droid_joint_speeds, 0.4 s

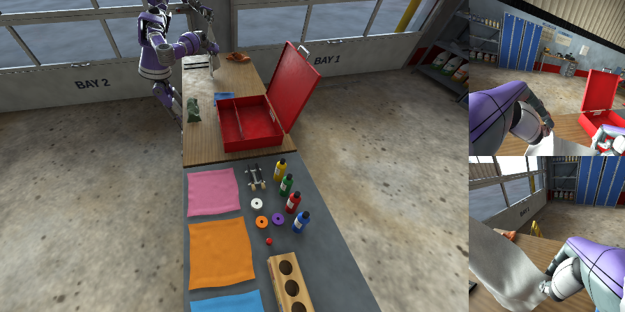R joints 83 80 -73 133 78 -47 64, 378 -155 1116, -12 55 -83, 99 8 -9, 0, tips 16 42 123, 17 53 124, 7 45 63, -10 44 55. L joints 163 58 -146 134 69 -11 106, 397 57 1259, -2 -78 -62, -99 9 -9, 0, tips 10 -46 121, 20 -50 123, 6 -45 63, -10 -43 56. Torso joints 520. Base. Camera 277 -1669 1734, 10 64 -76, 98 -18 -2

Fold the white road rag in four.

[0.21, -0.08, 0.10, 0.03, -0.01, -0.49, 0.04, 1.00, 0.000, 0.000, 0.000, 0.000, 0.000, 0.000, 0.000, 0.000, 0.000, 0.000, 0.000, 0.000, -0.03, -0.02, 0.14, -0.02, 0.66, -0.39, -0.20, 1.00, 0.000, 0.000, 0.000, 0.000, 0.000, 0.000, 0.000, 0.000, 0.000, 0.000, 0.000, 0.000, 0.000, 0.000, 0.000, 0.000]
